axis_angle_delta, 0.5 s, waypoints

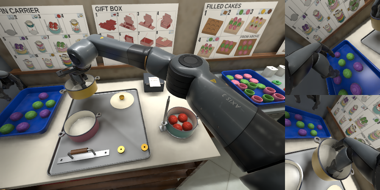R 618 225 137, 0 0 -100, 76 65 0, 90, tips 18 -4 125, 29 102 125, 6 102 126, -13 40 67. L 588 501 157, 0 0 -100, -100 1 0, 31, tips 17 -14 124, 26 -79 125, 6 -44 75, -13 -40 67. Base. Head -7 43. Camera 133 -10 512, 72 -9 -69, -12 -99 0

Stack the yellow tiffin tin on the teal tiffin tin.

right position: 0.0 0.0 0.1; gripper: 9.6; thumb: 0.3 -4.0 -2.1; index: 0.0 0.5 -0.2; middle: 0.0 3.5 -1.6; ring: 0.0 0.0 0.1
left position: 0.0 0.0 0.0; gripper: 3.2; thumb: 0.0 0.0 0.0; index: 0.0 0.0 0.0; middle: 0.0 0.0 0.0; ring: 0.0 0.0 0.0
base: -1.1 0.0 -1.3
